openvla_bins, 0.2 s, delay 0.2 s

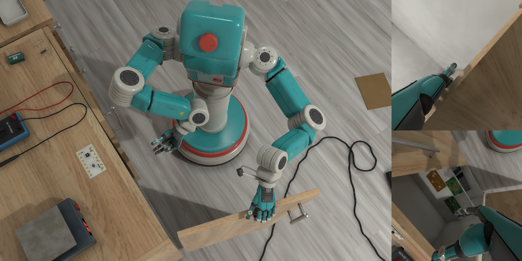R -116 48 1044, -82 54 -21, 1 36 93, 60, tips 10 -4 82, 16 66 83, 4 66 83, -6 27 44, -14 26 39. L 157 212 981, -24 52 82, -12 -85 51, 0, tips 43 -63 53, 15 -55 69, 3 -56 73, -9 -51 69, -21 -47 61. Camera 1768, 0 -37 -93

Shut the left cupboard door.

123 117 93 127 127 126 241 128 128 128 128 128 128 128 128 128 128 128 128 128 128 128 113 102 138 133 136 148 0 128 128 128 128 129 127 128 128 128 128 128 128 128 128 128
